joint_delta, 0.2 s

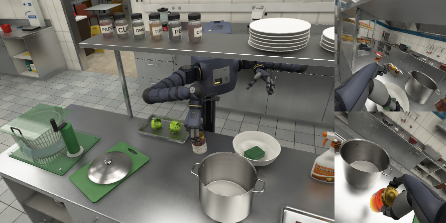R joints 88 65 -69 104 -121 95 -105, 566 -389 220, 6 9 -99, 75 -66 -1, 48, tips 16 15 124, 24 78 125, 6 79 125, -10 43 56, -22 42 51. L joints 91 39 -69 138 -143 84 -46, 475 8 334, 42 -74 -52, -90 -38 -19, 96, tips 15 12 123, 21 -106 124, 4 -106 125, -13 -107 122, -28 -104 102. Torso joints 711. Camera 1393 -781 978, -80 24 -55, 34 94 -9

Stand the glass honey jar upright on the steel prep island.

R439525480533470443538485t502525495i498488498m500485495r500499500l501500500 L501500500502500502501500
